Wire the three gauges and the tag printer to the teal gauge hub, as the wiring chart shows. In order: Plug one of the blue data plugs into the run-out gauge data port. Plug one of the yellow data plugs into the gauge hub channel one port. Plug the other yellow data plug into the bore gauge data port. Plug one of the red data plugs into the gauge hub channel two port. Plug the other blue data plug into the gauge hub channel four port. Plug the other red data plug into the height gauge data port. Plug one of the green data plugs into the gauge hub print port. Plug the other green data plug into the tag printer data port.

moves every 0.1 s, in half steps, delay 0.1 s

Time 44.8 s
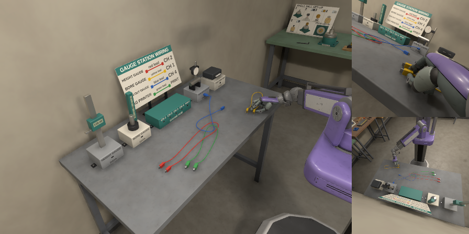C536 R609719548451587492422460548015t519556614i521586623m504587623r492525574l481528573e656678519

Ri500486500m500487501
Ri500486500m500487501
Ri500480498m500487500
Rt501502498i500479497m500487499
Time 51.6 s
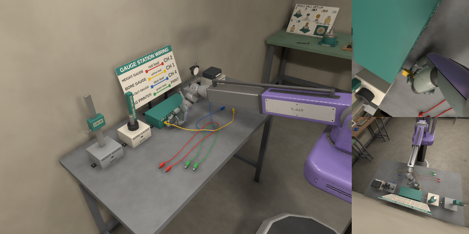C536 R477707519419515444507598517002t518554615i520574623m503568626r492525574l481528573e536667523

R499498502500500500500t502504498
Rt502506496
Rt501511493m501493498
Rt500516490
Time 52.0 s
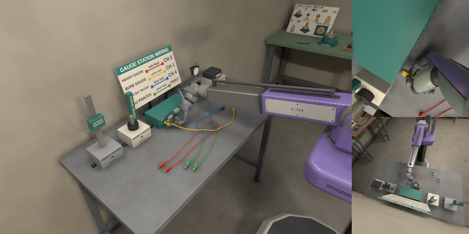C536 R477707519419516443507598517002t519551616i520572623m503565625r492525574l481528573e536667523

R496498505t500519488m501494498
R493498508
R489500511
R488500510t501504498
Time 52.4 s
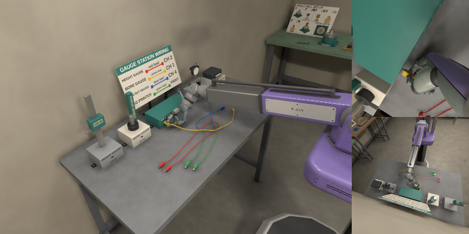C536 R476707519419516443507598517002t518553615i520573623m503567626r492525574l481528573e535667524

R490498509t502506496
Rt504509495
Rt505513492
Rt506517490
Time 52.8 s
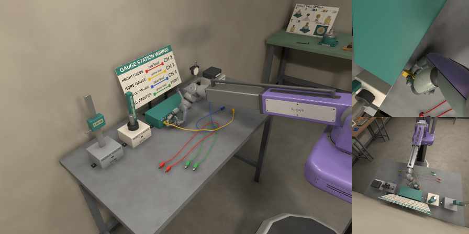C536 R476708520419516443508598516003t517552616i519572623m503567626r492525574l481528573e534667525

Rt506520488
R489498511501500503500
R486500514
hold
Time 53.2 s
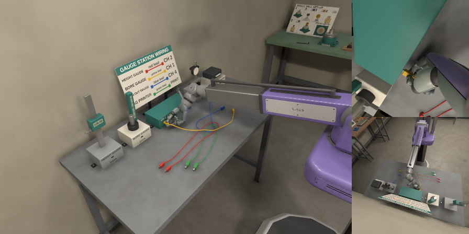C536 R475707520419516443508598516002t518554615i519573623m503568626r492525574l481528573e534667525

Rt501503498
R491500507t501505496
Rt502508494
Rt503513491
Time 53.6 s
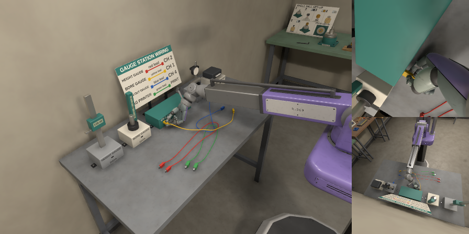C536 R475708521419516443508598516003t518552616i519572623m503567625r492525574l481528573e534668526

R497496503t504517489
R503496499t505520487
R506496496
R508496496
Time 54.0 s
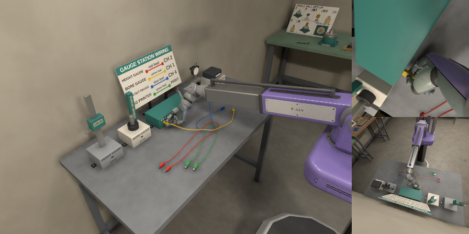C536 R475707520419515443507598517002t519553615i520573623m504567626r492525574l481528573e534667525

R508498496
Rt498505498
Rt496508496
Rt495511494
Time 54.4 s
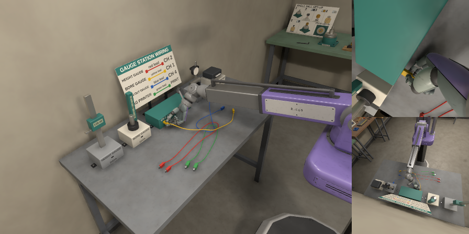C536 R475707520419515443506598517002t520552616i521573623m504566626r492525574l481528573e535667524

Rt495515491
Rt491496503i500509500m500514500
Rt488487506i500515499m501513499
Rt488477508i500517499m501512499
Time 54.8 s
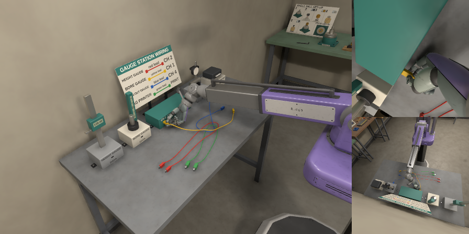C536 R476707520419515443506598517009t514551617i521577623m504573626r492525574l481528573e535667524

Rt499484505i500506499m500507499
Rt506498500i500496500m499502499
Rt508507498i500492501m499500499
Rt506508498i500494501m499500499
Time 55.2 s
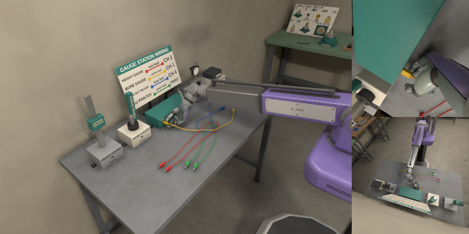C536 R476707520419515443507598517031t512536623i520584623m504579624r492525574l481528573e535667524

Rm498501499
Rm498502499
Rm499504500
Rm500507501
Rm501508502
Rm502509502
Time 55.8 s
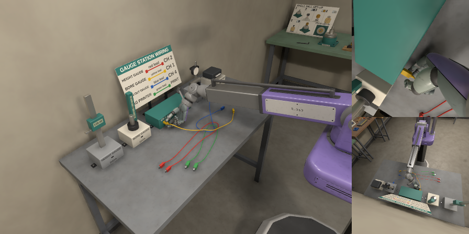C536 R476707520419516443507598517022t516542621i520580624m503578624r492525574l481528573e535667524

R511498506m503507502
R528496517m503503501
R549486529500502500500m501497499
R564468535503508499500m499493498
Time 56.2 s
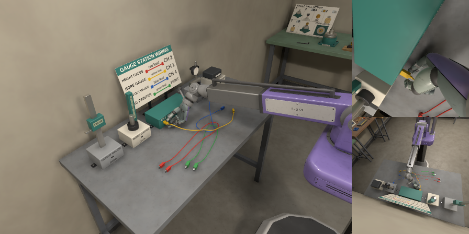C536 R478707521419516443507598517026t516542621i520580624m506585626r492525574l481528573e537667525

R580456538508512490500m499494498
R595454542517512472500
R606462546520510458500t499500500
R612470549521510450500
